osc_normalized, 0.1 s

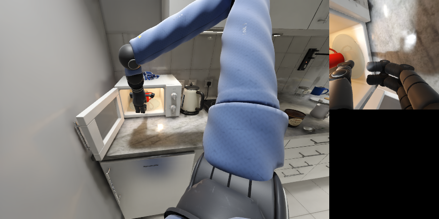R 596 -477 85, 25 -29 -92, -51 77 -38, 44, tips 0 -92 177, 15 -26 141, -15 -26 141. Camera 109 -76 438, 53 -69 -49, -79 -61 0

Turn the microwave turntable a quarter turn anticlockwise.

[0.044, 0.001, -0.042, -0.004, -0.003, 0.039, 0.44, 0.000, 0.000, 0.000, 0.000, -0.002, -0.013, 0.000, -0.002, -0.012]
